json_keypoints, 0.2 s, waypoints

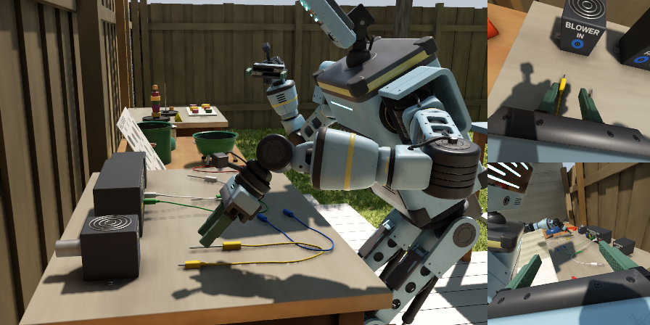R 325 -340 1157, 35 93 -7, 93 -35 6, 110. L 609 457 911, 66 -1 -75, -2 -100 0, 40. Base. Camera 688 1341 1281, -17 -96 -25, -99 17 0
{"right": {"points": [282.5, -451.6, 1165.0, 264.2, -316.9, 1152.6, 385.7, -362.5, 1160.5]}, "left": {"points": [529.7, 458.1, 1000.9, 608.2, 426.8, 910.6, 609.4, 486.6, 910.7]}, "base": [0.0, 0.0, 0.000]}

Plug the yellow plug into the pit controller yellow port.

{"right": {"points": [282.6, -451.9, 1165.1, 264.3, -317.2, 1152.7, 385.8, -362.7, 1160.6]}, "left": {"points": [528.0, 466.2, 1000.3, 606.4, 435.0, 909.9, 607.6, 494.7, 910.0]}, "base": [0.1, 0.0, 0.000]}
